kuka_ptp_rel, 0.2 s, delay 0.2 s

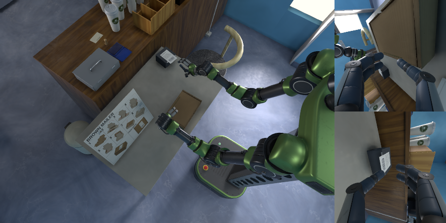R joints 1 14 88 -4 -68 8, 744 -253 917, 95 -13 -28, 28 -5 96, 25, tips 0 -21 145, 12 21 147, -12 21 146. L joints 3 16 93 16 -96 -102, 583 105 916, 1 -81 -59, 33 56 -76, 29, tips 0 23 145, 12 -23 147, -12 -23 146. Torso joints 633. Base. Camera 357 579 2170, 19 -34 -92, -83 -56 4

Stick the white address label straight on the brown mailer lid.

R: PTP_REL {A1 0.17, A2 0.40, A3 -4.21, A4 -0.09, A5 3.82, A6 0.16}
R: GRIP(25.3)
L: PTP_REL {A1 0.01, A2 -0.04, A3 0.07, A4 0.00, A5 -0.01, A6 0.00}
L: GRIP(29.2)
